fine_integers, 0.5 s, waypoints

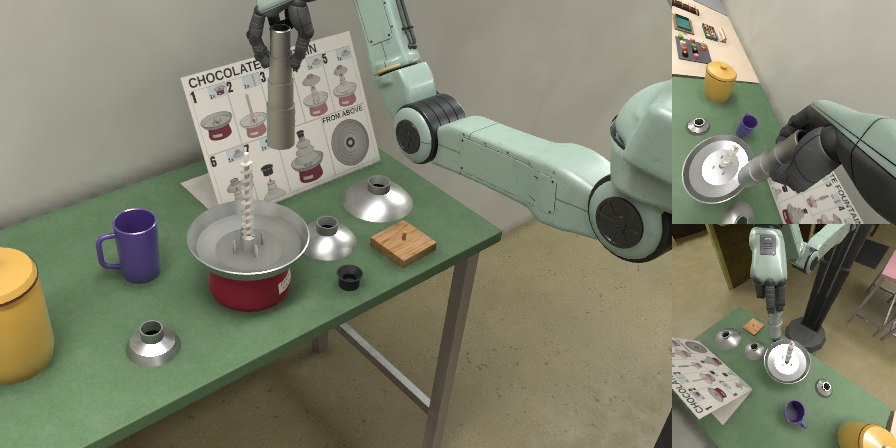R 794 36 503, -1 -1 -100, 81 59 -1, 32, tips 20 31 148, 31 82 150, 8 82 150, -14 52 67. Camera -256 853 1128, 59 -54 -60, -65 -76 5
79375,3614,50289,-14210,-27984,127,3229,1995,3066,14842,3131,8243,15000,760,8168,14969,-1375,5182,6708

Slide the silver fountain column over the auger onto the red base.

78940,11630,52658,-12800,-28734,81,1784,2384,6893,13350,2842,6214,14396,717,6352,14258,-1330,5187,6783
